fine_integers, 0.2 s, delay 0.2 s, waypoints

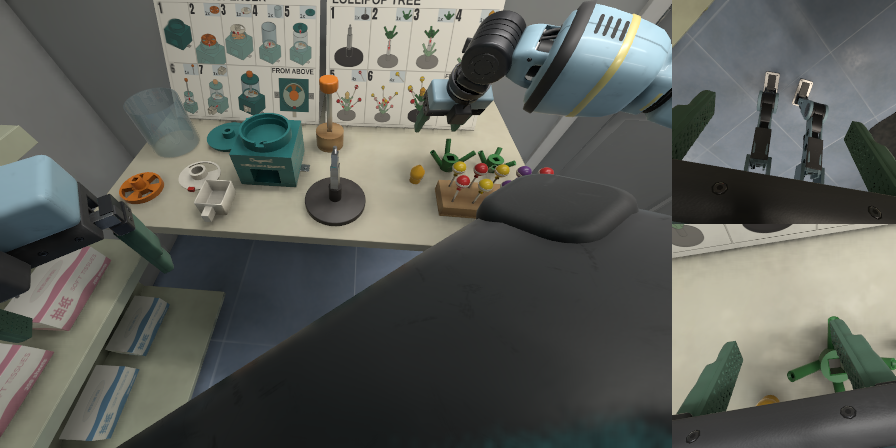R 490 -516 95, 36 -20 -91, -50 -87 -1, 75. L 364 104 222, 0 0 -100, 0 -100 0, 110. Base. Camera 168 -39 455, 48 -31 -82, -54 -84 0
48982,-51601,9464,28704,-7682,6283,7493,36352,10414,22171,31413,15,2,11000,0,0,0

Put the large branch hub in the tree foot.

48434,-51478,9433,27646,-9911,6038,7583,36381,10404,22147,31410,16,4,11000,27,-45,-2
